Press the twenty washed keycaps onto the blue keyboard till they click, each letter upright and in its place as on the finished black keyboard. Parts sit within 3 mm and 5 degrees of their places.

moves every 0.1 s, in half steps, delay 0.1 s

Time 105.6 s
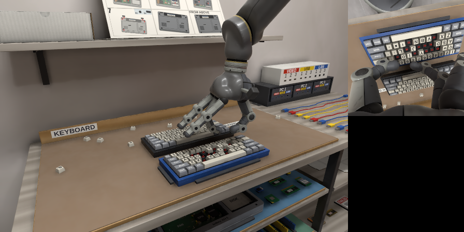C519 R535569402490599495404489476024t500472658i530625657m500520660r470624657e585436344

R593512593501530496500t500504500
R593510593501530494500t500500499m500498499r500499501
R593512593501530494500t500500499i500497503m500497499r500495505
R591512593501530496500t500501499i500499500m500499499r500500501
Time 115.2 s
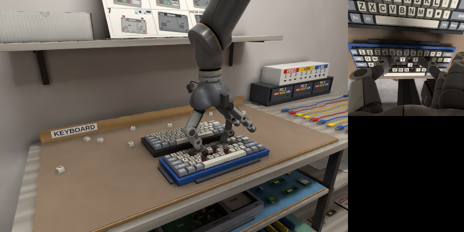C519 R522571394507600504588492548067t500455674i530622659m500545677r470625657e553434329

R500470498t500506491m500489484
R498476498t500513483m500489484
R488490504501496496500t500513485m500490489
R473496510499488496500t500509491m500490497e492506511
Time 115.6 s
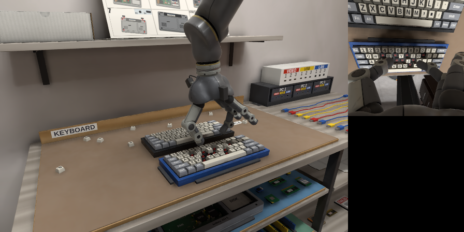C519 R522566394511599506587487547050t500461664i530621660m500534662r470625657e553433327

R446500517497476496500t500505496m500489499e478516526
R417504527495464497500t500503499m500495500
R396510534496458499500t500502501m500495500
R386512536496458501500t500505502
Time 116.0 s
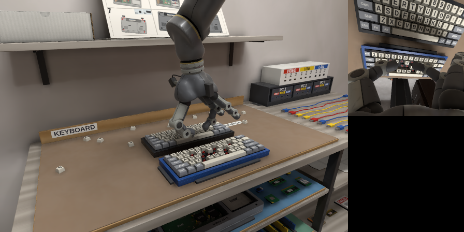C519 R511566398513599506577486562032t500469656i530621660m500524660r470625657e548437331

R386514534501466504500t500503501m500499500
R386516534506476511500t500504500i500501499m500498499r500495504
R388518534509486521500t500505500i500503497m500499500r500499500
R392520535512494526500t500501499i500503498m500497499r500499501
